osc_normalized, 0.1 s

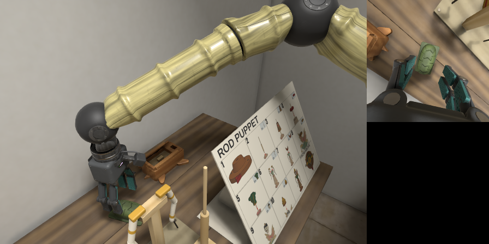R 835 108 86, 0 0 -100, -29 96 0, 66. Camera 454 333 587, 48 -67 -57, -83 -56 -4

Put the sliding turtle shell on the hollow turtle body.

[-0.003, -0.010, -0.027, 0.000, 0.000, 0.000, -0.18]
